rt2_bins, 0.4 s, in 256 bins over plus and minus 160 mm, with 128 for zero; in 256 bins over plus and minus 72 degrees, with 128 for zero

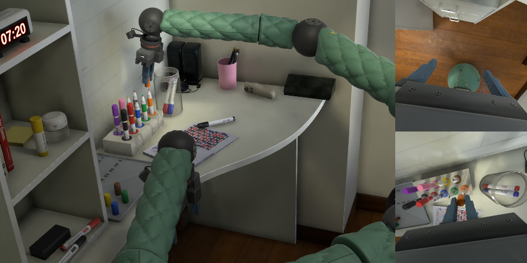R 1048 -386 939, 20 2 -98, 7 -100 -1, 18. L 613 187 866, 0 0 -100, 0 -100 0, 110. Base. Camera 9 1191 1768, 42 -77 -49, -89 -45 -7

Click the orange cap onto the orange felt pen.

0 130 122 123 128 128 128 255 128 128 128 128 128 128 0 128 128 128
